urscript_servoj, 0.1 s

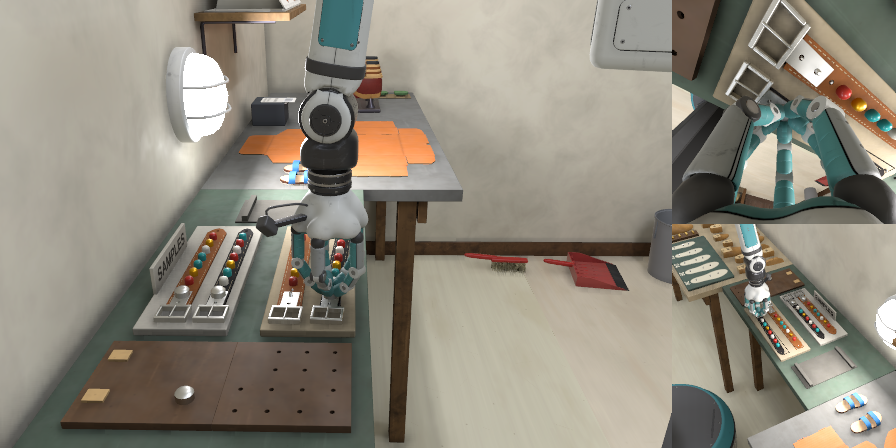R joints -21 62 109 1 9 104, 465 157 27, 0 0 -100, 10 -99 0, 8, tips 0 -11 144, 12 -5 145, 8 10 145, -7 10 144, -12 -4 145. Torso joints 867. Base. Camera 134 798 437, 41 -82 -40, -90 -44 -1
servoj([-0.3672, 1.0907, 1.8953, 0.0161, 0.1515, 1.8175])
rq_move(243)
set_thumb([0.000, -0.011, 0.144])
set_index([0.012, -0.005, 0.145])
set_middle([0.008, 0.010, 0.145])
set_ring([-0.007, 0.010, 0.144])
set_little([-0.012, -0.004, 0.145])
set_torso([0.867])
set_base([0.000, 0.000, 0.0000])

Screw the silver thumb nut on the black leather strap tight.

servoj([-0.3688, 1.1024, 1.8892, 0.0045, 0.1468, 2.3016])
rq_move(255)
set_thumb([0.000, 0.001, 0.137])
set_index([-0.006, 0.002, 0.133])
set_middle([-0.004, -0.005, 0.133])
set_ring([0.003, -0.005, 0.133])
set_little([0.006, 0.002, 0.133])
set_base([0.000, 0.000, 0.0002])
